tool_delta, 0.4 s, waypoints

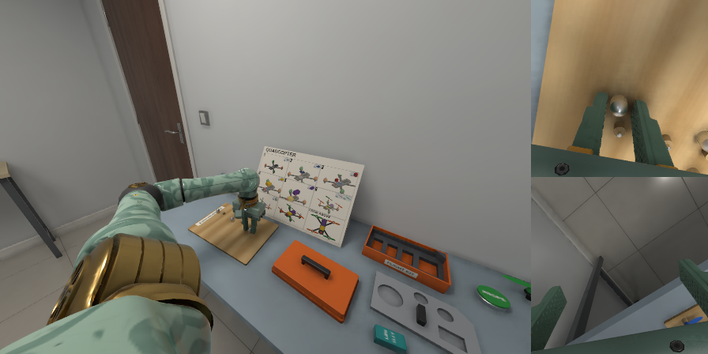R 439 364 -276, 0 100 0, -50 0 86, 110. L -60 475 518, 0 100 0, -89 0 46, 25. Base. Head 60 26. Camera 501, 0 44 90, 100 0 0

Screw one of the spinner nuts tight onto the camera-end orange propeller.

R500500500 L500500503500500499475 B500500500
